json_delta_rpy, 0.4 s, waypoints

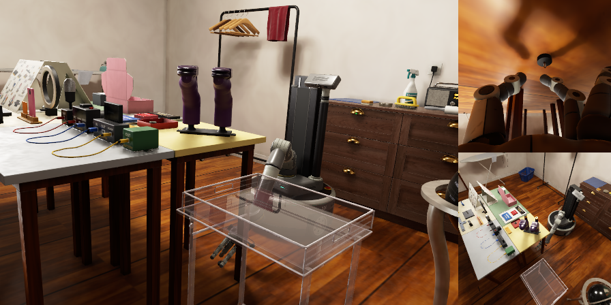R 679 203 60, 36 -41 -84, 80 59 5, 26, tips 0 -29 176, 30 124 158, 0 21 177, -30 125 156. Base. Camera 1716 1571 1017, -59 -77 -23, -80 59 6

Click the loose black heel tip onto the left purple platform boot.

{"arm": {"position": {"x": 11.2, "y": 15.3, "z": -5.5}, "rotation": {"roll": -8.7, "pitch": -5.6, "yaw": 5.1}, "thumb": {"thumb_x": 0.0, "thumb_y": 2.3, "thumb_z": 0.2}, "index": {"index_x": 0.0, "index_y": -1.8, "index_z": 2.0}, "middle": {"middle_x": 0.0, "middle_y": 3.1, "middle_z": 1.4}, "ring": {"ring_x": 0.0, "ring_y": 0.2, "ring_z": -0.1}}}
